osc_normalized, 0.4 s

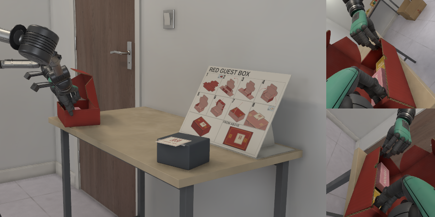R 458 -50 815, 33 10 -94, 30 93 21, 9, tips 15 34 125, 24 57 126, 6 59 126, -10 40 66, -21 39 59. L 500 174 814, 27 -23 -94, 7 97 -22, 10, tips 15 -34 124, 24 -57 126, 6 -61 125, -10 -40 66, -21 -39 60. Base. Camera -123 -1704 1146, 52 84 -18, 85 -52 1

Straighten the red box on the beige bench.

[0.036, -0.077, -0.008, 0.001, 0.002, 0.057, 1.00, 0.005, 0.065, -0.022, -0.008, -0.029, -0.013, 0.001, -0.034, -0.019, 0.001, 0.002, -0.016, 0.002, 0.000, -0.014, -0.002, -0.068, -0.004, -0.002, -0.001, 0.055, 1.00, 0.006, -0.052, -0.016, -0.003, 0.025, -0.008, 0.001, 0.017, -0.008, 0.001, 0.003, -0.014, 0.000, 0.001, -0.014, 0.000, 0.000, 0.000]
